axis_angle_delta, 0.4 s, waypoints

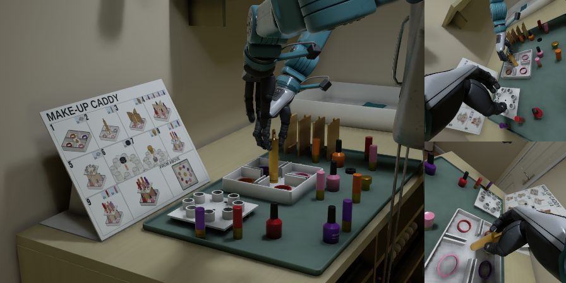R 457 2 123, 1 0 -100, 34 94 1, 28, tips 15 25 124, 24 68 125, 7 68 125. L 356 260 258, 0 0 -100, -71 71 0, 35, tips 15 -22 124, 24 -72 125, 6 -72 125. Base. Camera -208 1301 562, 52 -80 -28, -84 -54 -2

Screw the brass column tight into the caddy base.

right position: -0.1 0.0 0.0; rotation: -0.01 0.01 1.00 32.3; gripper: 2.8; thumb: 0.1 0.0 0.0; index: 0.0 0.0 0.0; middle: 0.0 0.0 0.0
left position: 0.0 0.0 0.0; gripper: 3.5; thumb: 0.0 0.0 0.0; index: 0.0 0.0 0.0; middle: 0.0 0.0 0.0
